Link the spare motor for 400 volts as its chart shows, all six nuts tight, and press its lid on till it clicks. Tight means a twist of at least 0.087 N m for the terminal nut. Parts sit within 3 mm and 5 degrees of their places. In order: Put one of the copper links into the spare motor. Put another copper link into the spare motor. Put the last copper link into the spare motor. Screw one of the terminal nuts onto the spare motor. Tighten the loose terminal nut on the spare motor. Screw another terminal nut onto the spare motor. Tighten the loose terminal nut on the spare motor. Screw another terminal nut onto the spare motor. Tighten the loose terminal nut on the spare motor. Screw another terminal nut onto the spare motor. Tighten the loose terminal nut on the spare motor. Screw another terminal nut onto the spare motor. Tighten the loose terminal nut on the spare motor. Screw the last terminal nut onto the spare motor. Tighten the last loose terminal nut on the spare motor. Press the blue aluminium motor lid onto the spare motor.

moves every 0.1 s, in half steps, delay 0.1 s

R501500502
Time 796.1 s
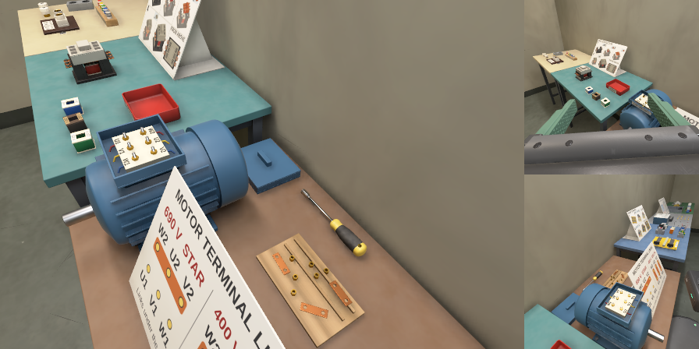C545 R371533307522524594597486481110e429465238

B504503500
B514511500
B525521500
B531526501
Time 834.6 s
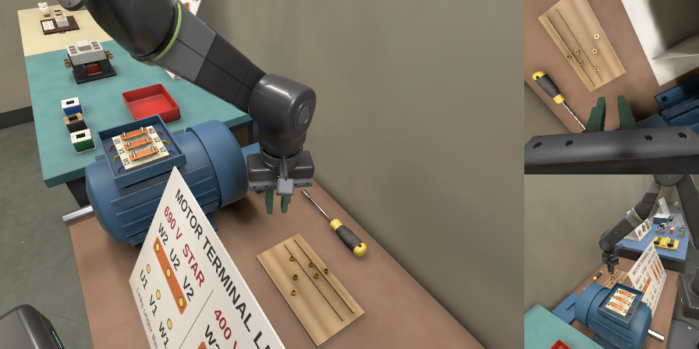C545 R510625345499600500404499473018e465495315

R533600474500446497500
R522584483502464499500
R511560491502480499500
R503536495
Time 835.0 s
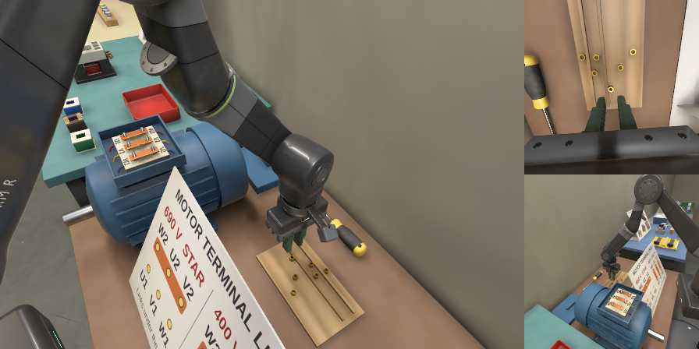C545 R517643340499600500418499443018e474505319

R499518498499498498500
R499512498
hold
R499502498
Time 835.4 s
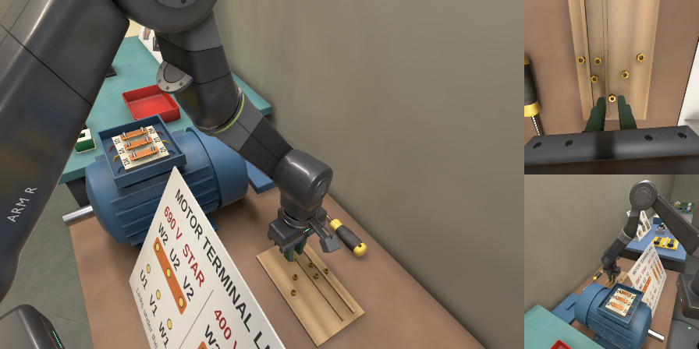C545 R518650340500600500420500440018e476510321

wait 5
R497498500
hold
hold
hold
R499504498500508500500
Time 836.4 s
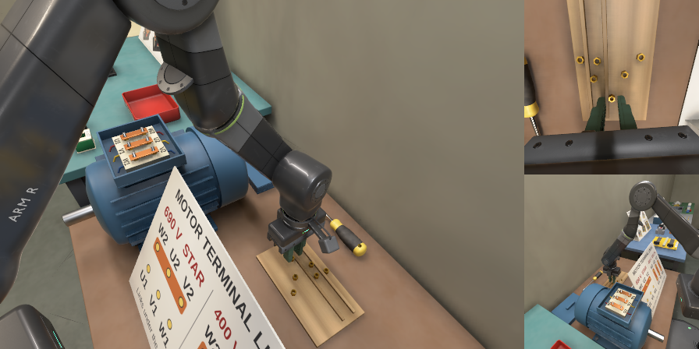C545 R517650340500600500420500440018e476510321

R497510500500516500500
R497512500500514500500
R499510498502508499500
hold
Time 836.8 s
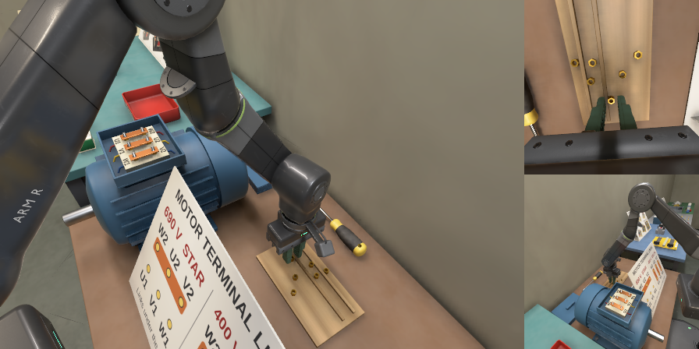C545 R517652340500600500415500448018e477512322

R499500498
hold
R497498500500500500482
hold
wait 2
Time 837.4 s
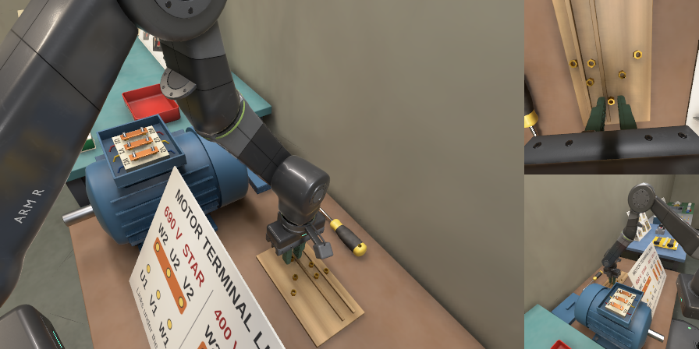C545 R517652340500600500415500448009e477512322

hold
hold
R499492498
R499482498
R499476498
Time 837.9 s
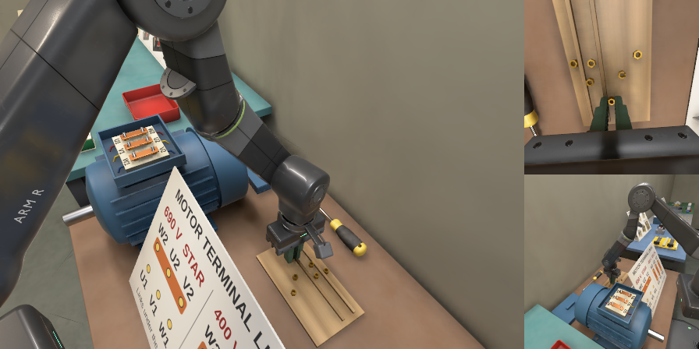C545 R517651340500600500415500448009e476510321

R499478498
R500484500
hold
hold
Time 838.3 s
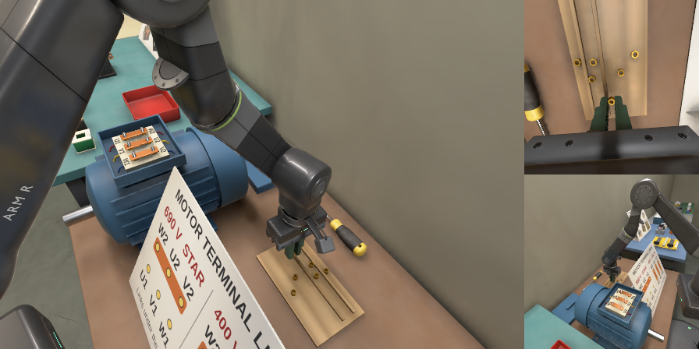C545 R517647340500600500415500448009e475508320

R499498498
hold
R496488501500498500500
R489470506500496500500
R478444514500484500500
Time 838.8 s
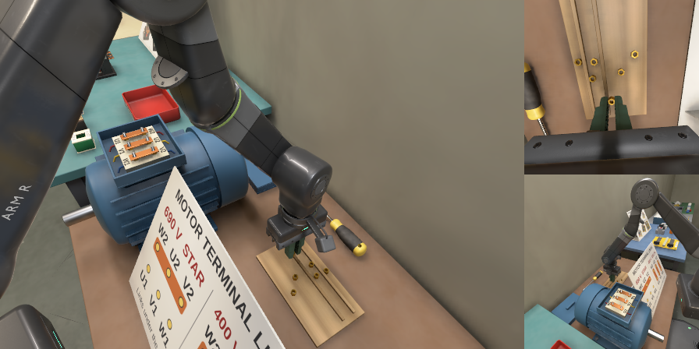C545 R517647340500600500415500447009e475507320

R463418524500468500500
R448402534500454500500
R440398537500442500500
R436400538498434501500
